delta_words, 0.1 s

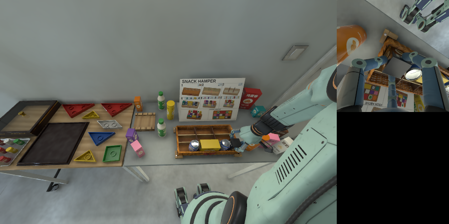R 386 599 256, -10 99 3, -99 -10 -4, 44, tips 0 -23 144, 29 15 146, -31 15 146. Base. Camera 1490, 0 78 63, 100 0 0

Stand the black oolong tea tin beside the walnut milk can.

R down 10 tipaway 0 close 15t500501500i480497494m520498494 B500500500
